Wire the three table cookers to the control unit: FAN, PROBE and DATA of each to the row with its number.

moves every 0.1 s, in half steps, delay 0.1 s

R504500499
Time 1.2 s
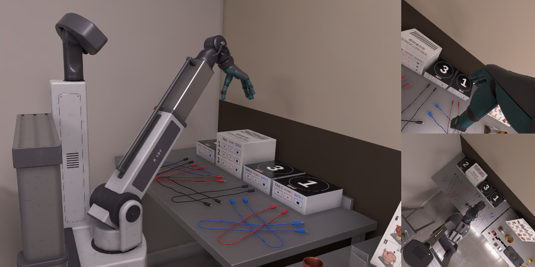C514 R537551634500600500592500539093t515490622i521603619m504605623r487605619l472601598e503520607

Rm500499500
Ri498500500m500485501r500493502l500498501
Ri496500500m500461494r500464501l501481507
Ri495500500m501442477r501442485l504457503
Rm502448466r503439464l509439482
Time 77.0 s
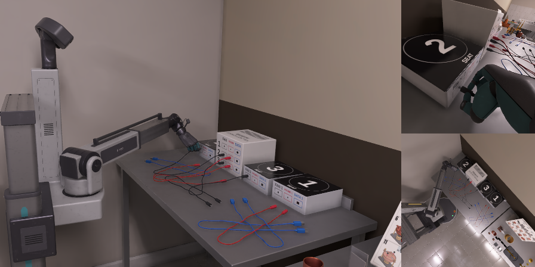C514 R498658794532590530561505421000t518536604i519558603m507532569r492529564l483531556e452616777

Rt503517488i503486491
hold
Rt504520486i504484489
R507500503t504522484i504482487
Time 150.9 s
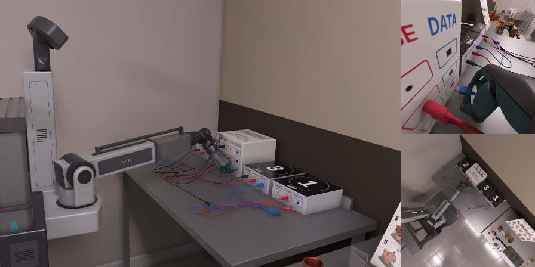C514 R541659707537588531548510413000t517535605i519560605m507533570r492529564l483531556e488616699

R504502499500516498500
R504500499500510498500
hold
hold
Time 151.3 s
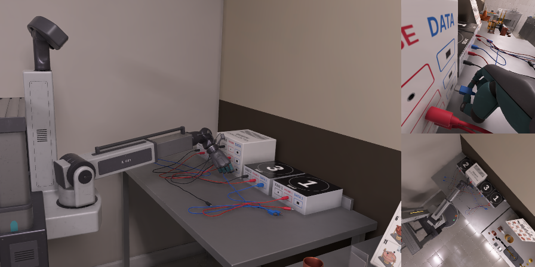C514 R542659707542587525539508408000t517535605i519560605m507533570r492529564l483531556e489617703

R502502502500500502500
R505504503
R507504505
R509502502
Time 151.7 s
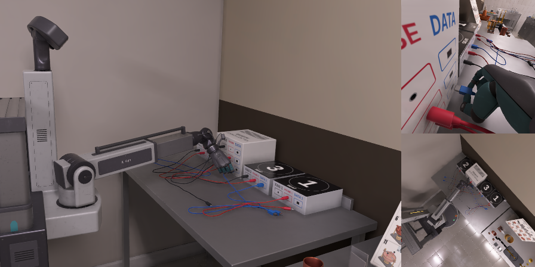C514 R542659708541588525539508408000t517535605i519560605m507533570r492529564l483531556e489617703

R507500503
R507500503
R507498503
R506498501
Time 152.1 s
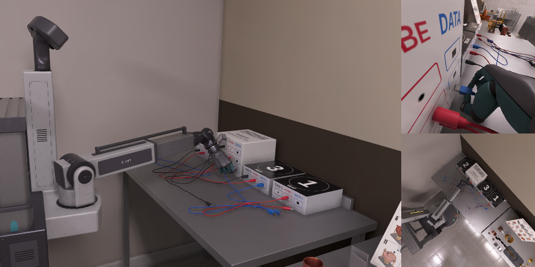C514 R544660709541588525539508408000t517535605i519560605m507533570r492529564l483531556e491618704

R509498502
R509498502t502511494i502489493
R507498503t502512493i502487492
Rt503514492i502486491
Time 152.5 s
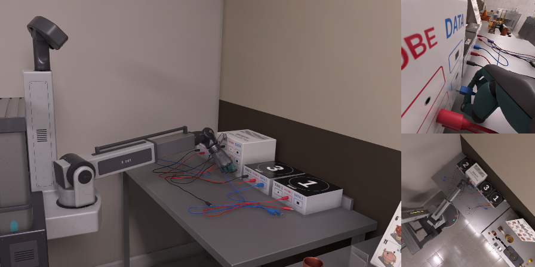C514 R545659709541588525539508408000t516535604i519560604m507533570r492529564l483531556e492617705

Rt503516491i501484490
Rt503517489i500483488
Rt504521486i502480485
R509500502t504522485i503479484
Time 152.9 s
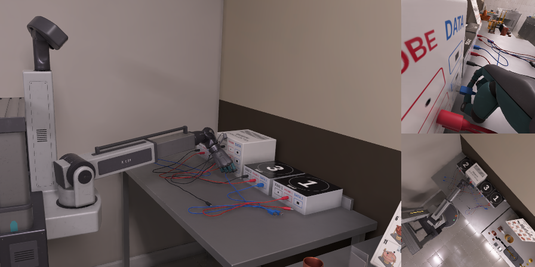C514 R545659709541588525539509408000t516535604i520560604m507533570r492529564l483531556e492617705

R511502504t505523484i504479483
R514502507
R514504507
R516504507
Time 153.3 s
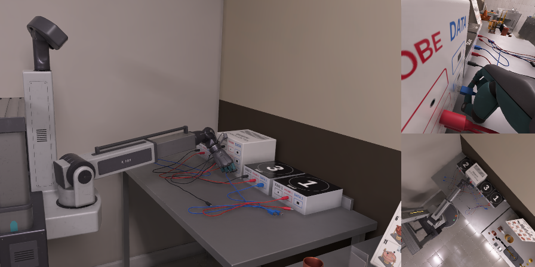C514 R546659710541588526539509408000t515535604i519560604m507533570r492529564l483531556e493617705

R518504508
R519504510
R519506510
R516506509
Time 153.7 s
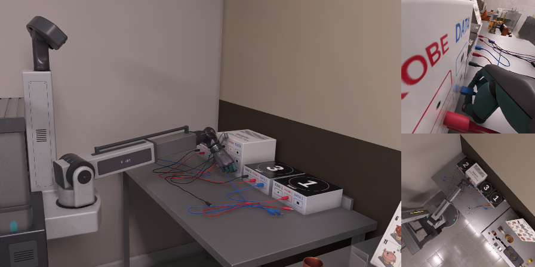C514 R547659710541587526539509408000t514536604i519560604m507533570r492529564l483531556e494617706

hold
hold
R507504503
R502504500t506522485i505479484r499500499
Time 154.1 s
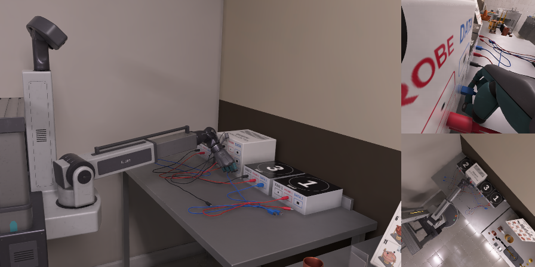C514 R547659710541587526539509408000t514536604i519560604m507533570r492529564l483531556e494617706

R502504498t505516491i503484489m500500503r499500503l501500503
R502502498t503504497i501497497m500501510r500499506l501499507
R500502498t502494500i499506501m500501513r500501509l500501509
R500500498t501492501i498508502m499502512r500502507l499502511
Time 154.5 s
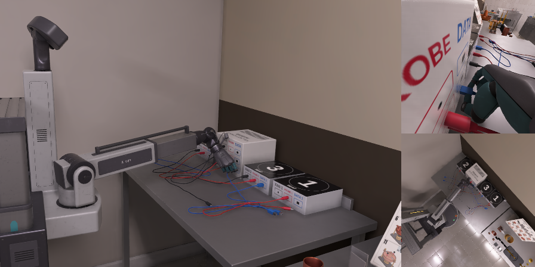C514 R547659710541587526539509408000t516535604i520560604m507533573r492528567l483531559e494617706

R495492495t501491502i498507502m499503509r499502507l499502508
R490482492t501496500m500501503r499502506l499501506
R484470491500498500500t501500499i500501500m500502502
R478458490500494500500i500499500r500501501
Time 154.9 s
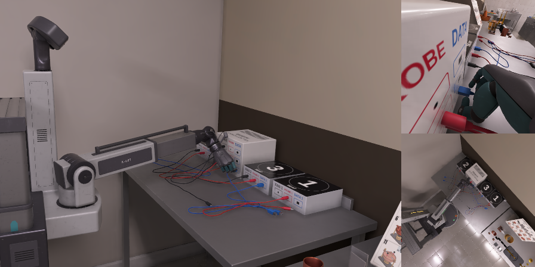C514 R546658709541588525539508408009t517527605i518568605m506535586r492530576l482532568e492615705

R477452497500484500500
R478452503500474502500
R470462511500466502500
R457474517498464500500
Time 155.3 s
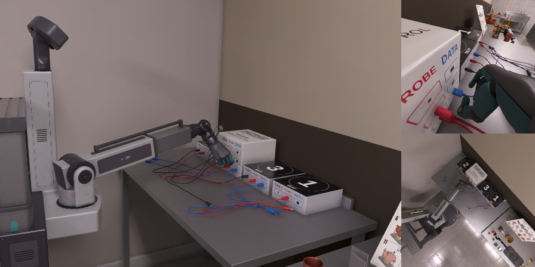C514 R540647709537588530549509414009t518528604i518568606m506536587r491532579l482532571e486607701

R450480523498464500500
R448484523500464500500
R445488522500466502500
R444488524500464502500
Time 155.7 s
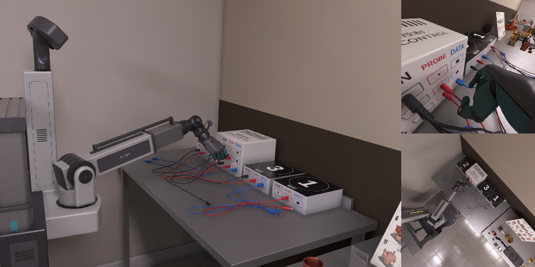C514 R529642714528588538571508430009t518528604i518567606m506536587r491532579l482532571e475603696

R446490524500464500500
R446494524498464500500
R444498524498464502500
R444498524500464502500
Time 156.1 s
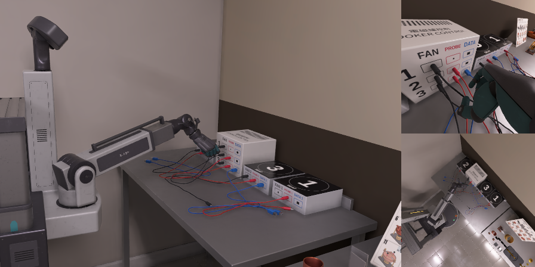C514 R515640720516589543587507452009t518528604i518567606m506536587r491532579l482532571e464601692

R446500524500466500500
R446504524500466500500
R446508524498464502500
R446510524498464502500
